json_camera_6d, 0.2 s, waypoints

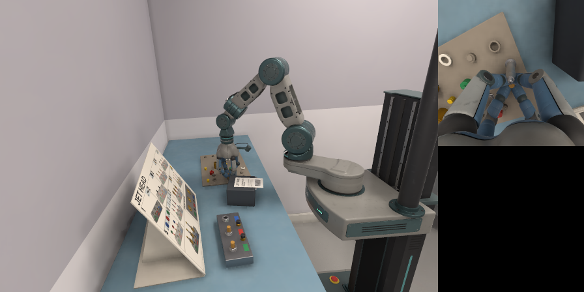R 47 131 1147, 6 93 35, -89 21 -40, 6, tips 0 -11 157, 13 0 157, 0 14 157, -13 0 157. Base. Camera 568, -6 -93 -35
{"arm": {"position": [0.047, 0.131, 1.147], "rotation": [0.452, 0.290, -0.843, -0.890, 0.211, -0.405], "gripper": 0.006, "thumb": [0.000, -0.011, 0.157], "index": [0.013, 0.000, 0.157], "middle": [0.000, 0.014, 0.157], "ring": [-0.013, 0.000, 0.157]}, "base": [0.000, 0.000, 0.000]}

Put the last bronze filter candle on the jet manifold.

{"arm": {"position": [0.046, 0.123, 1.144], "rotation": [0.451, 0.286, -0.845, -0.890, 0.215, -0.402], "gripper": 0.000, "thumb": [0.000, -0.001, 0.152], "index": [-0.003, 0.000, 0.148], "middle": [0.000, -0.001, 0.149], "ring": [0.001, 0.000, 0.149]}, "base": [0.000, 0.000, 0.001]}
